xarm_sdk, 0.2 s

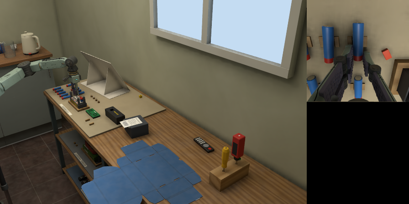R 758 -216 34, 0 0 -100, -29 -96 0, 17. Base. Camera -481 -1953 980, 69 56 -45, 62 -79 -3
arm.set_servo_cartesian([757.7, -216.0, 34.1, 180.0, -0.2, -17.1])
arm.set_gripper_position(120)
base.move(0.0, 0.0, 0.0)

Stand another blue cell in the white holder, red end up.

arm.set_servo_cartesian([756.8, -216.4, 61.1, 180.3, -0.5, -18.6])
arm.set_gripper_position(73)
base.move(0.0, -0.2, 0.0)
